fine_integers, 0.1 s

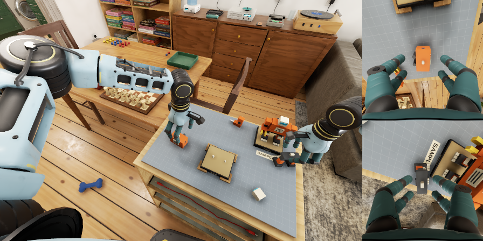R 493 -297 98, 9 2 -100, 97 24 9, 38, tips 19 -27 131, 19 27 131, -19 27 131, -19 -27 131. L 480 118 98, 0 0 -100, -94 34 0, 67, tips 19 42 131, 19 -42 131, -19 -42 131, -19 42 131. Base. Camera 130 20 575, 64 17 -75, 26 -97 0
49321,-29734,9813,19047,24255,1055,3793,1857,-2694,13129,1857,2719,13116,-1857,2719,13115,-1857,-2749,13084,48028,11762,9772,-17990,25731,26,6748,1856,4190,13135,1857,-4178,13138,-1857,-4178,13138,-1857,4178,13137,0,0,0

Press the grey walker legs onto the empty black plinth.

49308,-29773,7697,19070,24263,1062,2981,1857,-2204,13128,1857,2224,13115,-1857,2223,13115,-1857,-2278,13083,48035,11736,9769,-17991,25732,27,6803,1856,4214,13134,1857,-4217,13137,-1857,-4217,13138,-1857,4217,13136,-12,15,-1
